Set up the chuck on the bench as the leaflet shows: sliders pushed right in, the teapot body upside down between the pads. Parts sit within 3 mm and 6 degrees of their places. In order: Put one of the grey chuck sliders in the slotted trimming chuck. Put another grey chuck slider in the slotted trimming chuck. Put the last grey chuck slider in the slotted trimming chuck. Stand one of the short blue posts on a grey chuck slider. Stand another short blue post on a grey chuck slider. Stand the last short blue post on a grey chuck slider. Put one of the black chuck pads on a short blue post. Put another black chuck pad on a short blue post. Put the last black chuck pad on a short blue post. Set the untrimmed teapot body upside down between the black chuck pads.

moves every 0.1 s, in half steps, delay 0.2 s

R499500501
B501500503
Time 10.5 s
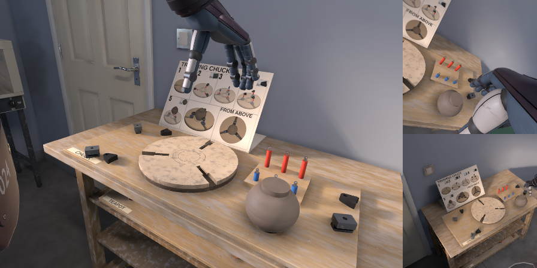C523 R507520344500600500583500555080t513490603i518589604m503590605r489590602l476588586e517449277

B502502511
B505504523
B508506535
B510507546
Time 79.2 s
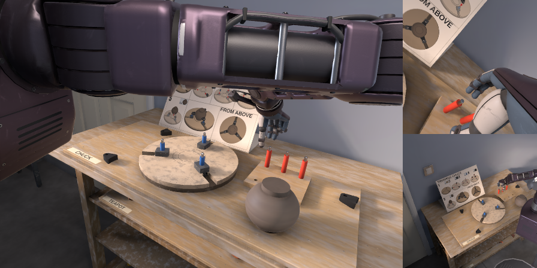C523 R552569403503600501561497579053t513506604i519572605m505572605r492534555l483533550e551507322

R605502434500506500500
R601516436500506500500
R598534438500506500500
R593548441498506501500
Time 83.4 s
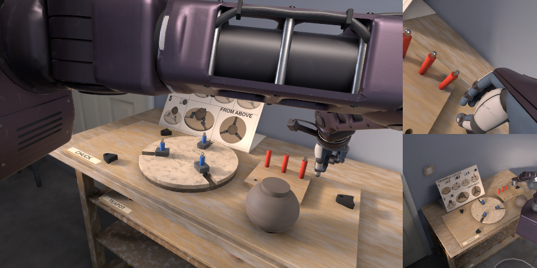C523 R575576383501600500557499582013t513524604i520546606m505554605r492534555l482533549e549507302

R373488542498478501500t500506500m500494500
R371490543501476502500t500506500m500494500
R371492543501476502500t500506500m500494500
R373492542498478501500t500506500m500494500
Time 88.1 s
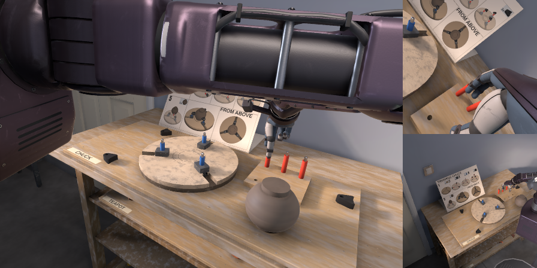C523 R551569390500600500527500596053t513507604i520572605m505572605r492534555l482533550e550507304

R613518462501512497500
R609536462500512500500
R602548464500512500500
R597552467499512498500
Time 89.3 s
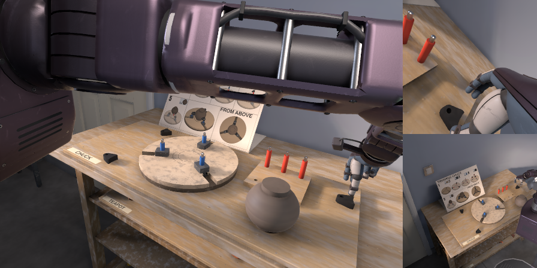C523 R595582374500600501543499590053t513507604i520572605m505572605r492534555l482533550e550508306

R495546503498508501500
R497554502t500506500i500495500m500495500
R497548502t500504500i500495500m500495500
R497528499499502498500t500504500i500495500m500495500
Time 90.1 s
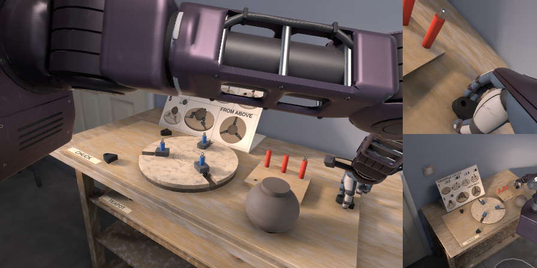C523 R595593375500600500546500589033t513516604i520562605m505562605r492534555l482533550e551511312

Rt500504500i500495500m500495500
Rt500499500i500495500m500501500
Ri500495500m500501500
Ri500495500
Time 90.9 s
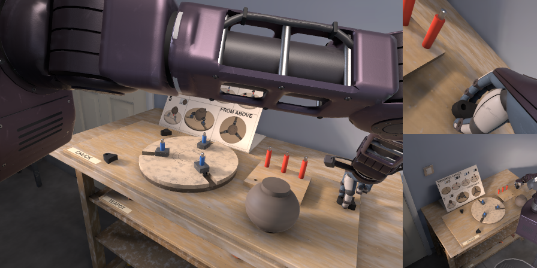C523 R595593375500600500546500589026t513516605i521551606m505559605r492534555l482533550e551511312

R497478502t500508499m500497499
R497470502i499497499m500497499r500500497l501500498
R496464500t501507499i499495499m500496499l501500498
R496464500t501508499r500500498
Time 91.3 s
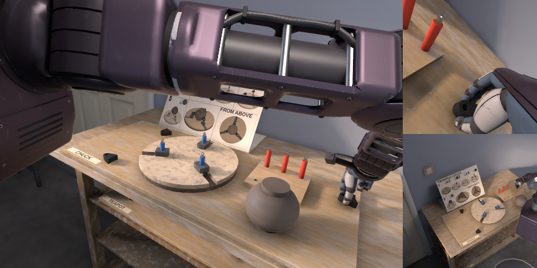C523 R595591375500600500546500589023t513519604i520551605m505558605r492534553l482533548e551510311

R497468499r499500498l500500498
Rt500510498i499494498m500496499r499500498l500500498
Rr500500498
R497498502m499495499r500501498l500501498
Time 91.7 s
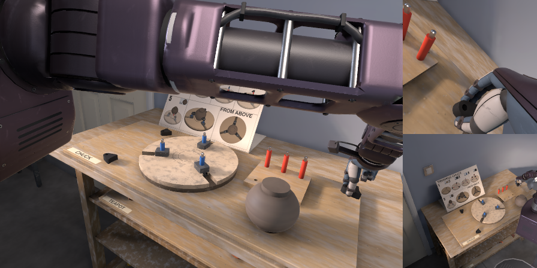C523 R595584374500600500546500589022t513519605i520551606m506557605r492534551l482533546e550508307

Rt501510498r500501498
R492498503500498500500t501511498
R470494509r500501499l500501499
R443488519500496500500m500495498r500501499
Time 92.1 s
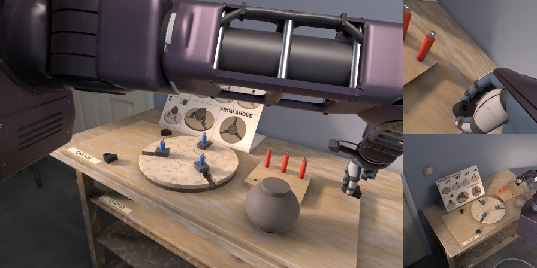C523 R595584375500600500546500589021t512519605i519550605m505557605r492535549l482534544e550508307

R415480530500492500500l500501499
R394476538499490498500t501513497i499493498r500501499
R384474540499492498500
R380476542499492498500m500495498
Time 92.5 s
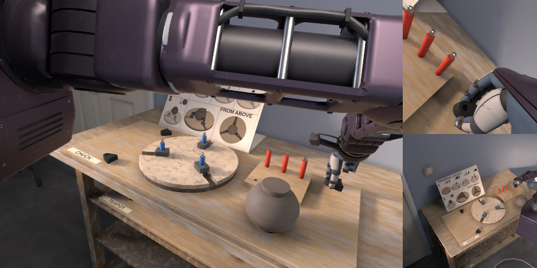C523 R580581380500600499542500591021t512519605i519550605m505556605r492536547l482535543e549507303

R382478541500490500500
R380480542502490499500
R380482542500490500500
R378482544500490500500
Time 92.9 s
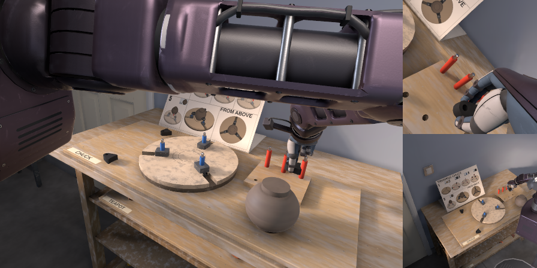C523 R556576388502600499536500593021t512519605i520550606m505556605r492536547l482535543e550507305

R383482543500490500500
R382482541499490498500
R382482541499490498500e504512581
R380482542500490500500e496508595
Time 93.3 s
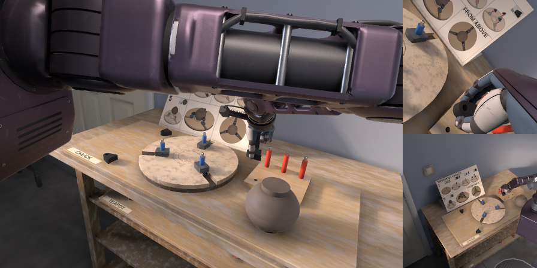C523 R535573396503600500530500595021t512519605i520550606m505556605r492536547l482535543e551509312

R383484543500490500500
R382486541500490500500
R382490541499490498500
R379494541501490497500e462512619
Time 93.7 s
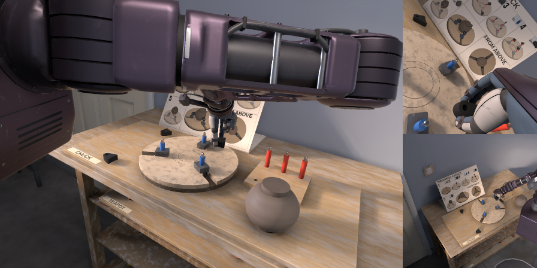C523 R512570405503600499524500597021t512519605i520550606m505556605r492536547l482535543e550511331

R379498541502490499500e448496623
R385498539500490500500e439478617
R406498531500492500500e439468598
R433500521500494500500e453470568
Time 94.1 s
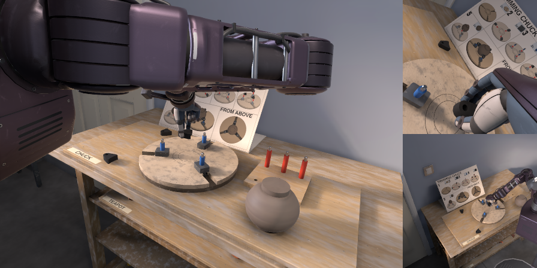C523 R485569414505600500516499599021t512519605i520550606m505556605r492536547l482535543e539511361

R464500511
hold
R497496499
hold
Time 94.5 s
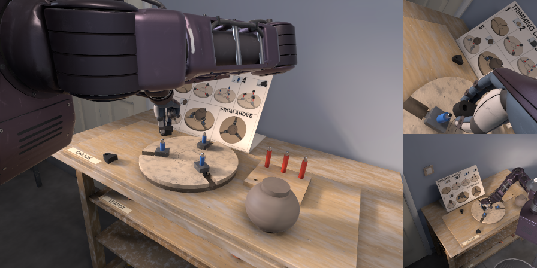C523 R476569417505600500514499599021t512519605i520550606m505556605r492536547l482535543e533508370

hold
R497500499501500497500
hold
R498500494502498499500
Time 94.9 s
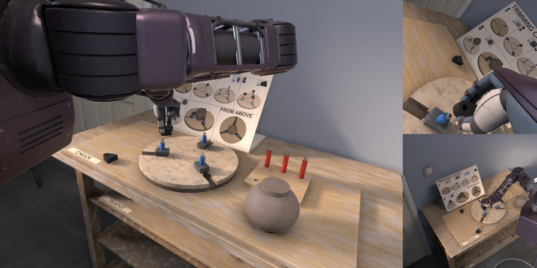C523 R476569417505600500514499599021t512519605i520550606m505556605r492536547l482535543e533508370

R497502492e503494498
R498510494e501492502
R498520497500498500500e496494505
R499524498e498500504
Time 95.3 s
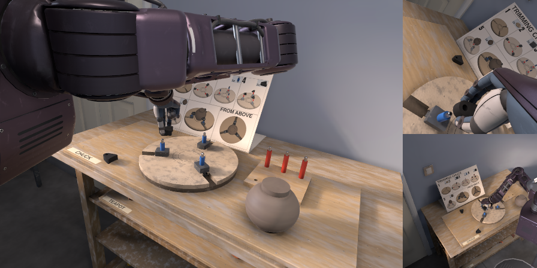C523 R476569417505600501513498599021t512519605i520550606m505556605r492536547l482535543e533507370

R497522499e494498506
R497516499e493498507
R497512499e496494505
R499512498501500502500
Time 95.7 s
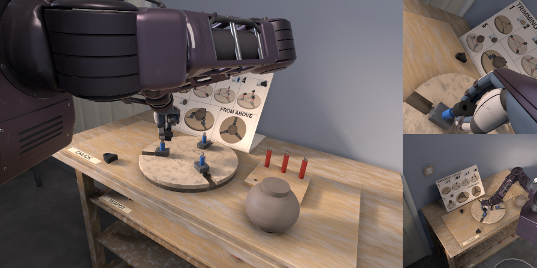C523 R476574416505600501512499599021t512519605i520550606m505556605r492536547l482535543e532507371

R499512498
R502512499500500507500
R502510499501500509500
R499506498501500509500
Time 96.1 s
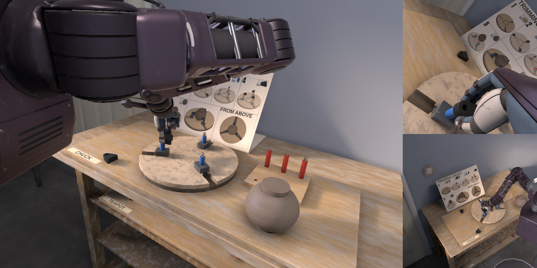C523 R476577416504600501512498599021t512519605i520550606m505556605r492536547l482535543e531507372

hold
R497502499499500503500
hold
hold
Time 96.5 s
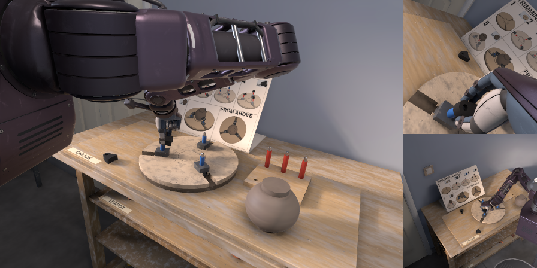C523 R476577416499600502512499599021t512520605i520550606m505556605r492536547l482535543e533508370

hold
hold
hold
hold
Rt501510498i500495498m500496499
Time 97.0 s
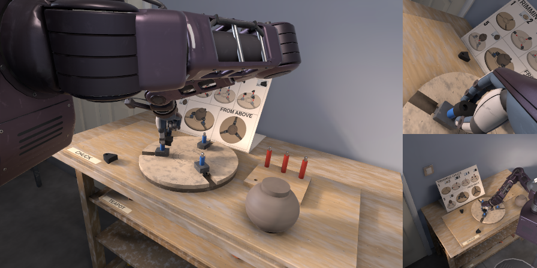C523 R476577416498600501512499599021t512520605i520550606m505556605r492536547l482535543e533508369

Rt500504499i500498499m500498499
Rt500499500i500501500m500501500
R496502498t500497500i499503500m500503500
Rt500495500i500505500m500505500
Rt500491500i500516500m500510500r500499503l500500502
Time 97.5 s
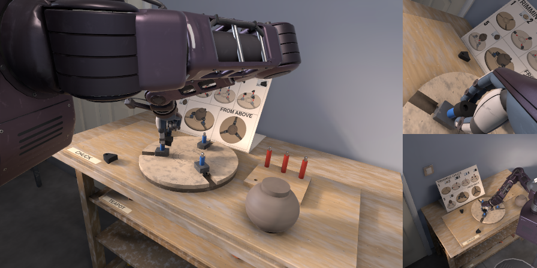C523 R476577416498600501512499599023t512518605i520551605m505557605r492536547l482535543e533508369

Rt500496500i500513500m500506500l500499503
Rr500498504l501497504
Rr500499504l501498504
Rl500500503
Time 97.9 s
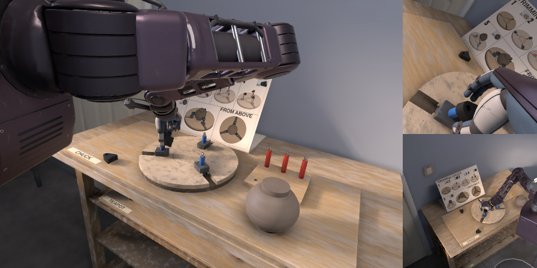C523 R476578416498600501512499599040t512512605i520565605m505565605r492535550l482534545e533509370

Rr500500503l500500502
hold
Rr500500502l500500501
hold
hold
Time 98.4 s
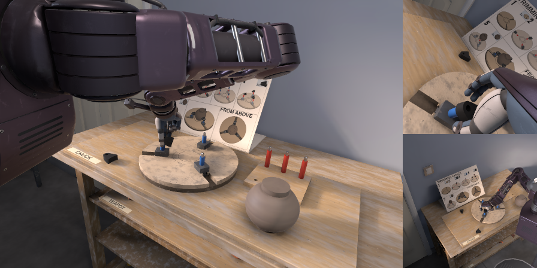C523 R476578416498600501512499599040t512512605i520566605m505565605r492534555l482533549e533509370

hold
hold
R499500498
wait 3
R508498495500492519500t500505500i500495500m500496500
R516498492502486534500
R516496492504488528500t500505500i500495500m500496501
Rt500505500i500495500m500496501
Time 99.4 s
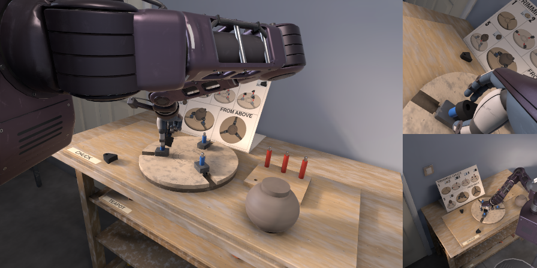C523 R477578416491600501509500600036t512514605i520563605m505563605r492534555l482533550e535509367

Rt500504500i500495500m500495500
Rt500502500i500495500m500497500
Rt500499500i500495500m500500499
Ri500495500
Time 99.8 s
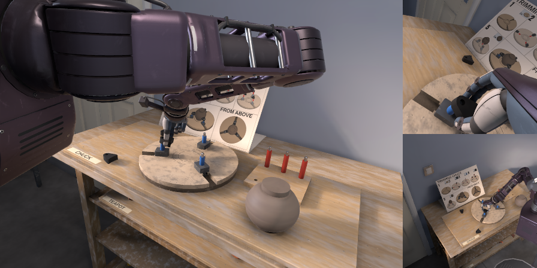C523 R478577415482598502505499600027t512518605i520557605m505560606r492534555l482533550e540510360

Rt501507499i500499499m500497499
Rt501513498i500498499m500494499r500500498l501500499
Rt501516496i499497498m500493498l501500498
Rt501513497i499495499r500500497
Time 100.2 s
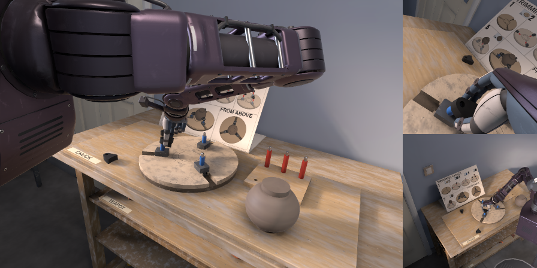C523 R478577415482598502505499600026t512518605i520555605m505559605r492534555l482533550e540510360

Ri499494499m500492498l500500498
Rr500500498l500500498
R496500500499496491500r500500498
R489502502497492473500r500500498l501500498e477482538
